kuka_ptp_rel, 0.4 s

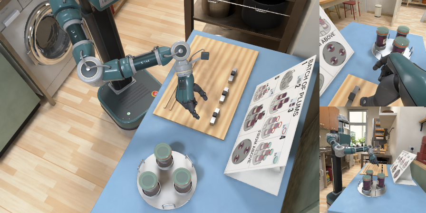R joints 66 18 -74 86 19 -94 133, 680 -20 119, 48 25 -84, 45 -89 0, 48, tips 15 4 125, 15 90 125, 7 43 74, -10 40 66, -21 39 60. Torso joints 659. Camera 1069 -418 1052, -45 26 -85, 63 77 -10

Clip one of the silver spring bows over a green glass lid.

PTP_REL {A1 -1.25, A2 -5.47, A3 -1.50, A4 -8.12, A5 -2.19, A6 2.52, A7 2.34}
